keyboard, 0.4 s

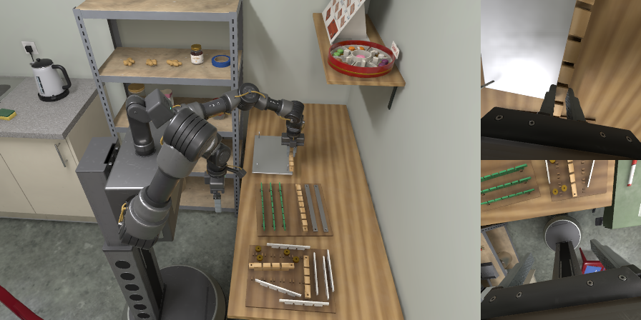R -84 936 869, 0 100 0, 0 0 -100, 110. L 253 1180 1391, 0 100 -1, 100 0 -8, 19. Base. Camera 1268, -1 66 75, 100 1 0

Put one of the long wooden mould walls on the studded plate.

L> a7 w41 x19
